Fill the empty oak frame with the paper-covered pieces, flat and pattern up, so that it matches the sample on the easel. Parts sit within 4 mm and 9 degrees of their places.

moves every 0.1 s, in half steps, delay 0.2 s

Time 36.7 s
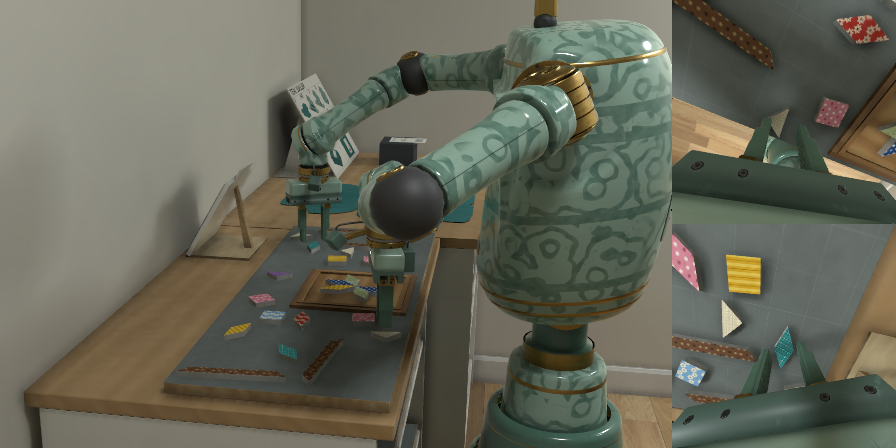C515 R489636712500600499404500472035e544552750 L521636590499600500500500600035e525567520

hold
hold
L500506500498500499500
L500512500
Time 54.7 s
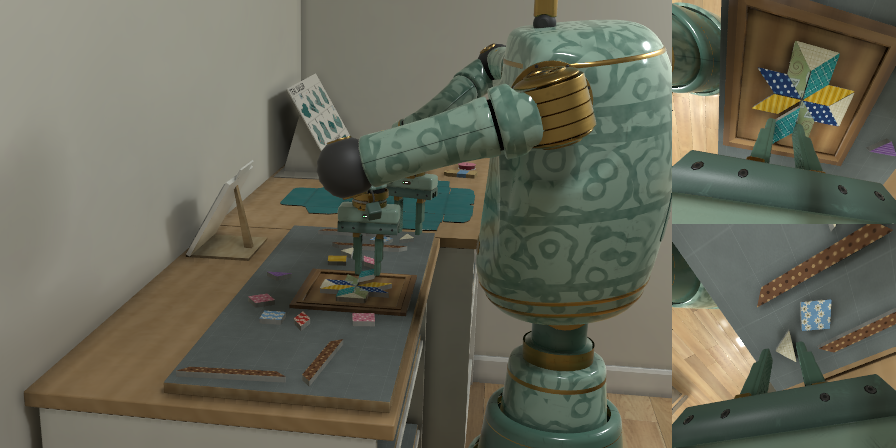C515 R540637730499600499408500540035e592548770 L515636654499600499401499517025e505569585

hold
hold
R499500497 L501500498
hold
hold
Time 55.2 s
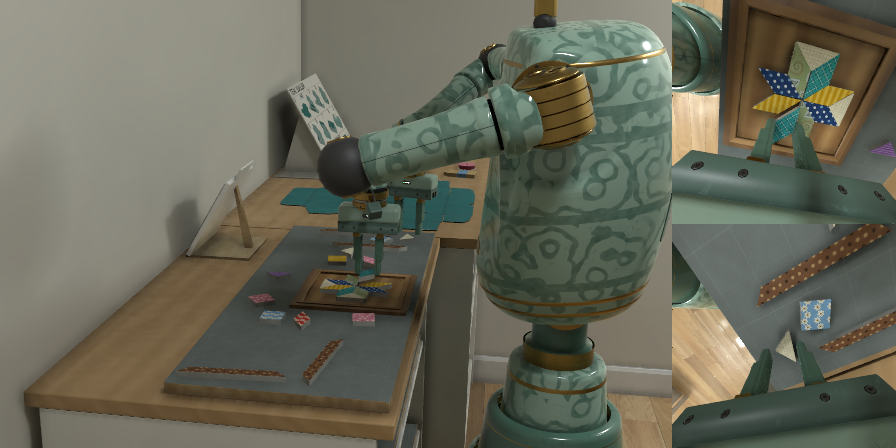C515 R540637730499600499408499540035e592548770 L515636654499600499401499517025e505569585

hold
R500506500 L500508500500502500500
R502512501 L500514500
R502514501 L498512495
R500510500 L495506491
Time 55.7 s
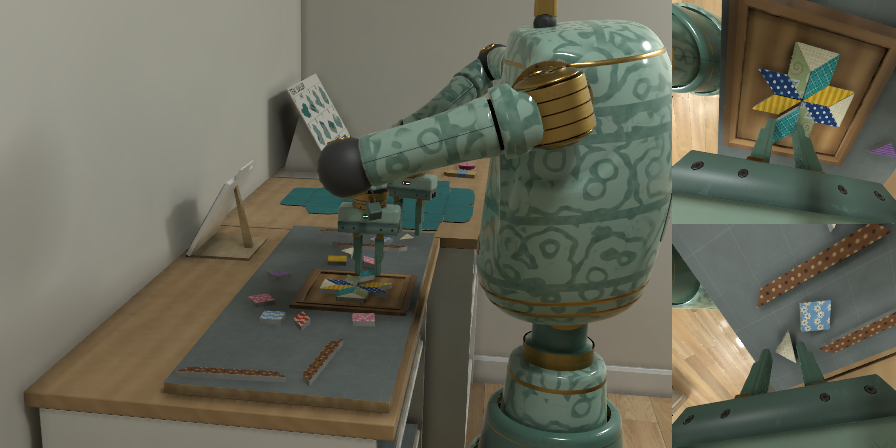C515 R540638730499600499408499540035e591549770 L515637654499600499402499517025e506571585

R501506498 L494502493
R500502500500498500486 L497502497501500498510
L501500498501500498506
hold
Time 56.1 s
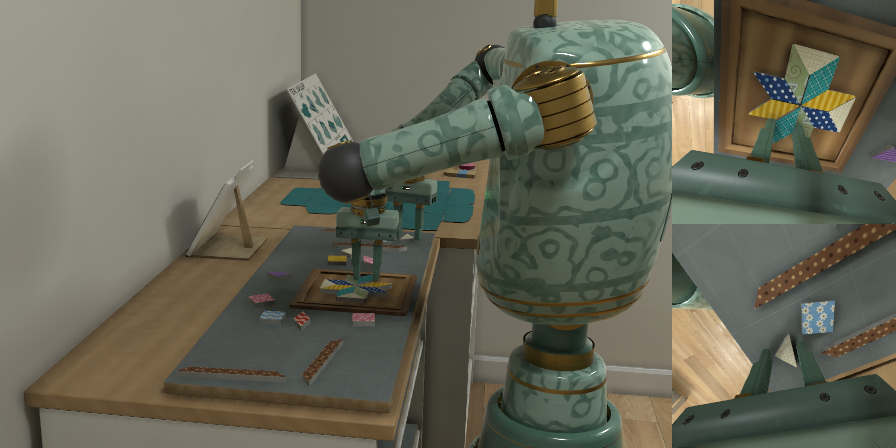C515 R540640729499600499408500540035e590549770 L514638653499600499402499518025e506571583

hold
R501496498500502500500 L500498500
R501486494500504500500 L500488496
R494476484502508501500 L501476489499498502515
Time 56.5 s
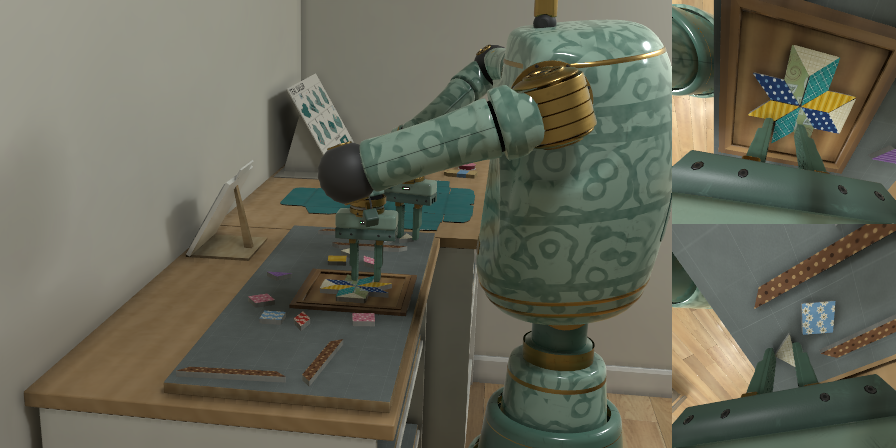C515 R540640730499600499408500539025e590549770 L514638653500600500402500518031e506571583

R483470457500522500500 L499468473499496502500
R471470429500538500500 L499470455500496500500
R461474404500552500500 L496482438500494500500
R453480388500560500500 L495494429500492500500
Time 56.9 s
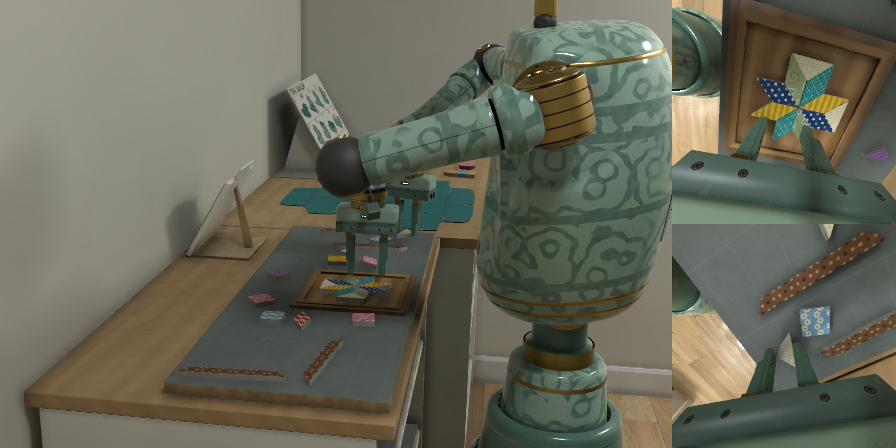C515 R538635723499600500414499550025e583548769 L514633649498600499401499516046e504567578

R454490381498564499500 L495500425498492499500
R454496381498566499500 L496500423498492499500e506500426
R452498381497566501500 L498500424500490500500
R452500381499566502500 L498502424500490500500
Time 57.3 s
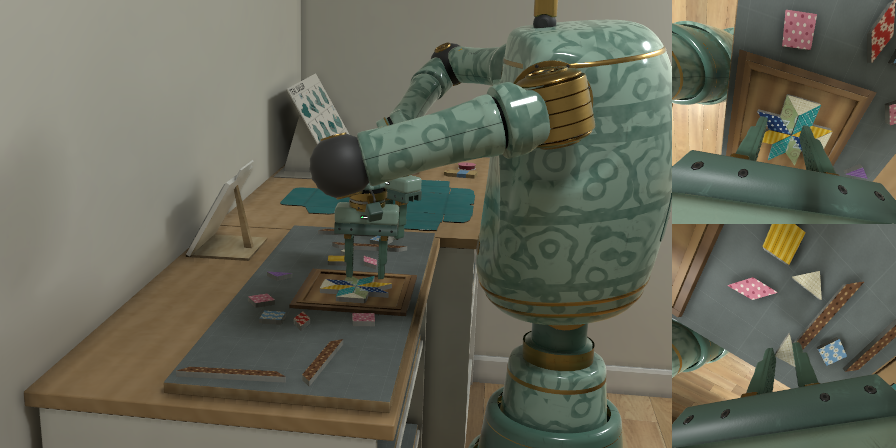C515 R528632699500600500444499583025e554548758 L513632634498600499401499510046e504565562

R452500381499566502500 L495506425498492499500
R453504383497564501500 L496512428498492499500
R460510400497554501500 L498518437498492499500
R470516422497542501500 L499518451500494500500
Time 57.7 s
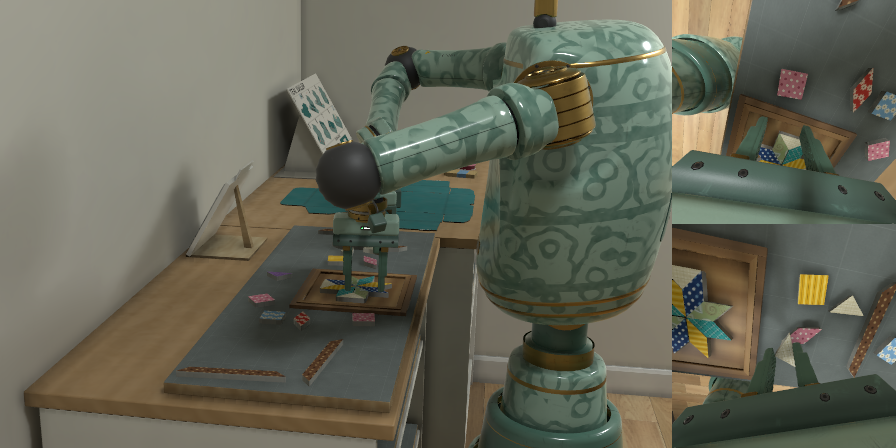C515 R518632674499600501489499599025e532549736 L512633618499600499400499504046e508565546

R481516451499528502500 L500516471
R489512477499514502500 L500512487
hold
hold
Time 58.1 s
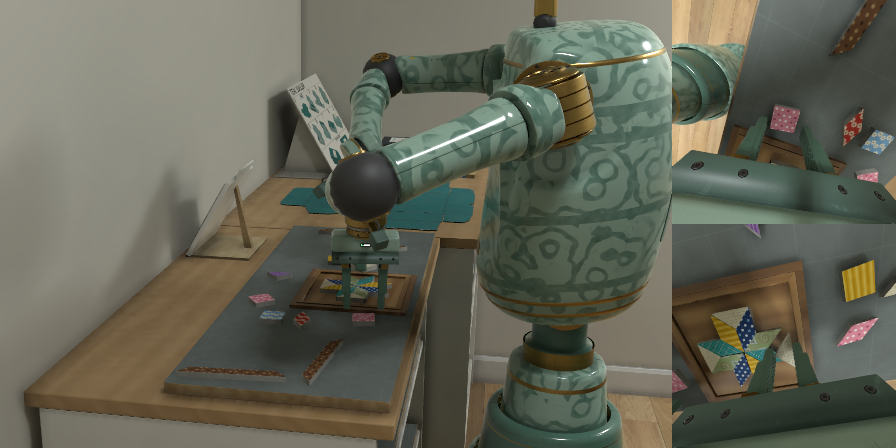C515 R513635659499600501516499599025e525551725 L512636609499600500400499500046e511567539

hold
R500500500
R500502500 L500502500
R500508500500502500500 L500506500
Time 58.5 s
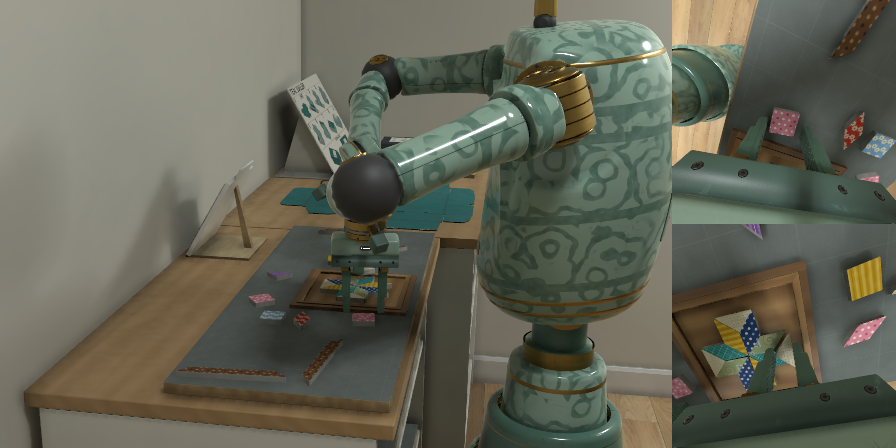C515 R512635659499600500517500599025e525551725 L512637609499600499400499500046e511567539

R500514500 L500512500
R500512496 L502514501
R499506493 L502512501500498500500
hold
